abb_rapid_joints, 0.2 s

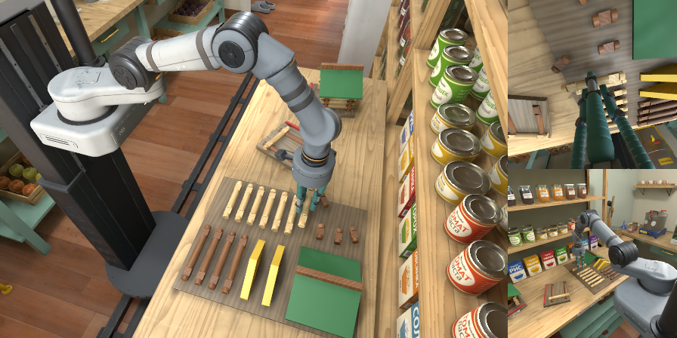R joints -24 28 61 78 -12 47 -46, 651 29 61, 0 0 -100, 48 -88 0, 30. Torso joints 843. Base. Camera 668 -496 814, -20 61 -76, 95 30 -1
MoveAbsJ [-23.9,28.2,61.1,78.0,-12.3,47.3,-45.7], vmax, fine, tool0;
g_MoveTo 29.7;
Set_torso [843.5];
Set_base [0.0,0.0,0.0];

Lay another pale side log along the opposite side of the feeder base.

MoveAbsJ [-28.0,28.3,57.8,80.5,-12.7,48.6,-37.7], vmax, fine, tool0;
g_MoveTo 21.8;
